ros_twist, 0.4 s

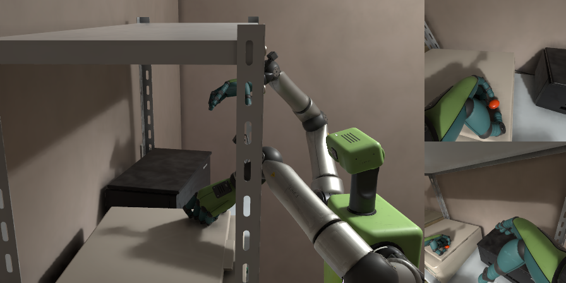R 389 -216 358, 25 69 -68, 96 -9 27, 96, tips 15 -12 123, 21 106 124, 4 106 125, -13 107 122, -28 104 102. L 513 107 156, 15 -51 -85, -96 -29 0, 20, tips 17 -22 107, 17 -72 108, 6 -44 74, -10 -40 66, -21 -39 60. Camera 630 1161 640, -13 -96 -27, -99 13 -1

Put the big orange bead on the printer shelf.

right_twist: {linear: {x: 0.000, y: 0.000, z: 0.000}, angular: {x: 0.00, y: 0.00, z: 0.00}}
right_gripper: {position: 0.096}
right_thumb: {thumb_x: 0.000, thumb_y: 0.000, thumb_z: 0.000}
right_index: {index_x: 0.000, index_y: 0.000, index_z: 0.000}
right_middle: {middle_x: 0.000, middle_y: 0.000, middle_z: 0.000}
right_ring: {ring_x: 0.000, ring_y: 0.000, ring_z: 0.000}
right_little: {little_x: 0.000, little_y: 0.000, little_z: 0.000}
left_twist: {linear: {x: 0.000, y: 0.000, z: 0.000}, angular: {x: 0.00, y: 0.00, z: 0.00}}
left_gripper: {position: 0.012}
left_thumb: {thumb_x: 0.003, thumb_y: -0.011, thumb_z: 0.001}
left_index: {index_x: 0.003, index_y: 0.019, index_z: -0.001}
left_middle: {middle_x: 0.000, middle_y: 0.000, middle_z: 0.000}
left_ring: {ring_x: 0.000, ring_y: 0.000, ring_z: 0.000}
left_little: {little_x: 0.000, little_y: 0.000, little_z: 0.000}
